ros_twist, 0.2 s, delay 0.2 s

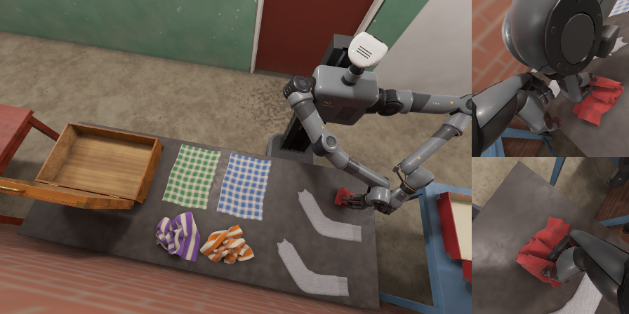R 468 186 801, -9 -67 -74, 8 73 -67, 2, tips 16 33 124, 24 51 125, 6 52 125, -13 48 121. L 482 310 900, 0 0 -100, -87 48 0, 40, tips 17 -18 123, 26 -75 124, 6 -75 124, -15 -75 121. Base. Camera 830 -405 1999, -39 -4 -92, -16 99 3

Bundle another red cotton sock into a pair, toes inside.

right_twist: {linear: {x: -0.002, y: 0.022, z: 0.020}, angular: {x: 0.08, y: -0.01, z: -0.11}}
right_gripper: {position: 0.000}
right_thumb: {thumb_x: 0.000, thumb_y: 0.000, thumb_z: 0.000}
right_index: {index_x: 0.000, index_y: 0.000, index_z: 0.000}
right_middle: {middle_x: 0.000, middle_y: 0.000, middle_z: 0.000}
right_ring: {ring_x: 0.000, ring_y: 0.000, ring_z: 0.000}
left_twist: {linear: {x: 0.000, y: 0.000, z: 0.000}, angular: {x: 0.00, y: 0.00, z: 0.00}}
left_gripper: {position: 0.040}
left_thumb: {thumb_x: 0.000, thumb_y: 0.000, thumb_z: 0.000}
left_index: {index_x: 0.000, index_y: 0.000, index_z: 0.000}
left_middle: {middle_x: 0.000, middle_y: 0.000, middle_z: 0.000}
left_ring: {ring_x: 0.000, ring_y: 0.000, ring_z: 0.000}
cmd_vel: {linear: {x: 0.000, y: 0.000}, angular: {z: 0.00}}
